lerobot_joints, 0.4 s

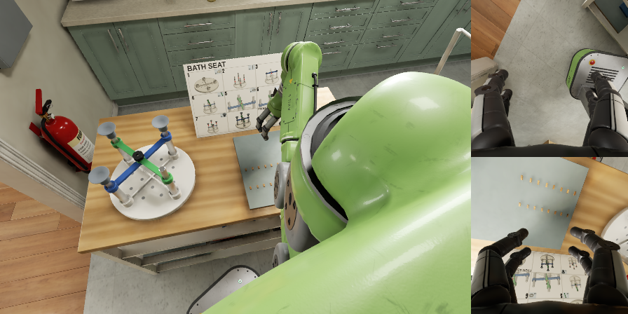R joints 46 -23 93 43 120 156 -6, 372 -456 1044, 5 11 -99, 24 96 12, 66, tips 18 -41 147, 18 41 147, -18 41 147, -18 -41 147. L joints 70 -12 4 93 32 -103 59, 174 460 736, 0 0 -100, 14 -99 0, 126, tips 18 74 147, 18 -74 147, -18 -74 147, -18 74 147. Torso joints 799. Base. Head -40 57. Camera 85 -45 1632, 41 -35 -84, -64 -76 0
{"right_j1.pos": 45.7, "right_j2.pos": -22.5, "right_j3.pos": 92.5, "right_j4.pos": 43.4, "right_j5.pos": 119.8, "right_j6.pos": 156.3, "right_j7.pos": -5.9, "right_grip.pos": 53, "right_thumb_x.pos": 18.2, "right_thumb_y.pos": -41.2, "right_thumb_z.pos": 146.9, "right_index_x.pos": 18.4, "right_index_y.pos": 41.2, "right_index_z.pos": 147.1, "right_middle_x.pos": -18.4, "right_middle_y.pos": 41.1, "right_middle_z.pos": 146.9, "right_ring_x.pos": -18.4, "right_ring_y.pos": -41.3, "right_ring_z.pos": 146.7, "left_j1.pos": 70.4, "left_j2.pos": -11.8, "left_j3.pos": 3.6, "left_j4.pos": 93.4, "left_j5.pos": 31.9, "left_j6.pos": -102.8, "left_j7.pos": 59.4, "left_grip.pos": 100, "left_thumb_x.pos": 18.4, "left_thumb_y.pos": 74.0, "left_thumb_z.pos": 146.6, "left_index_x.pos": 18.4, "left_index_y.pos": -74.1, "left_index_z.pos": 146.6, "left_middle_x.pos": -18.4, "left_middle_y.pos": -74.1, "left_middle_z.pos": 146.5, "left_ring_x.pos": -18.4, "left_ring_y.pos": 74.0, "left_ring_z.pos": 146.6, "t1.pos": 798.6, "forward.pos": 0.0, "left.pos": 0.0, "turn_left.pos": 0.0, "pan.pos": -40.1, "tilt.pos": 57.3}

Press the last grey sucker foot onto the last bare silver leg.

{"right_j1.pos": 60.1, "right_j2.pos": -26.6, "right_j3.pos": 90.0, "right_j4.pos": 45.1, "right_j5.pos": 120.8, "right_j6.pos": 149.8, "right_j7.pos": -42.4, "right_grip.pos": 53, "right_thumb_x.pos": 18.2, "right_thumb_y.pos": -41.5, "right_thumb_z.pos": 146.3, "right_index_x.pos": 18.4, "right_index_y.pos": 41.6, "right_index_z.pos": 146.9, "right_middle_x.pos": -18.4, "right_middle_y.pos": 41.4, "right_middle_z.pos": 146.9, "right_ring_x.pos": -18.4, "right_ring_y.pos": -41.6, "right_ring_z.pos": 146.7, "left_j1.pos": 70.4, "left_j2.pos": -12.0, "left_j3.pos": 4.0, "left_j4.pos": 93.2, "left_j5.pos": 31.9, "left_j6.pos": -102.7, "left_j7.pos": 59.4, "left_grip.pos": 100, "left_thumb_x.pos": 18.4, "left_thumb_y.pos": 74.0, "left_thumb_z.pos": 146.6, "left_index_x.pos": 18.4, "left_index_y.pos": -74.1, "left_index_z.pos": 146.5, "left_middle_x.pos": -18.4, "left_middle_y.pos": -74.1, "left_middle_z.pos": 146.5, "left_ring_x.pos": -18.4, "left_ring_y.pos": 74.1, "left_ring_z.pos": 146.5, "t1.pos": 798.4, "forward.pos": 0.1, "left.pos": 0.1, "turn_left.pos": 0.0, "pan.pos": -40.1, "tilt.pos": 57.3}
